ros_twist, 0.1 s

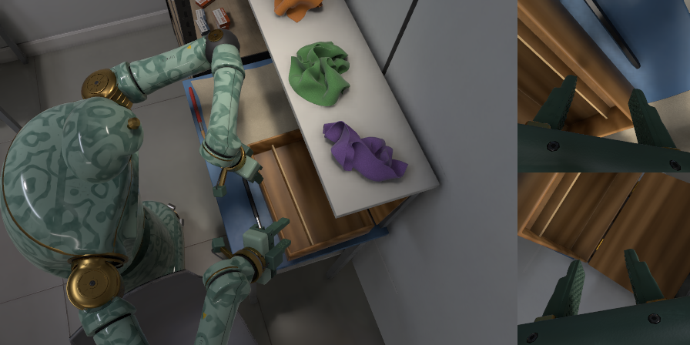R 551 -157 213, 62 57 -54, -2 70 71, 44. L 485 35 121, 28 8 -96, -75 64 -17, 57. Base. Camera 472 -403 1144, 4 39 -92, 100 -9 0

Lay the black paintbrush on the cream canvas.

right_twist: {linear: {x: -0.056, y: -0.057, z: -0.009}, angular: {x: 0.06, y: 0.53, z: -0.41}}
right_gripper: {position: 0.041}
left_twist: {linear: {x: -0.019, y: -0.029, z: -0.009}, angular: {x: -0.17, y: 0.01, z: 0.53}}
left_gripper: {position: 0.053}
cmd_vel: {linear: {x: 0.000, y: 0.000}, angular: {z: 0.00}}
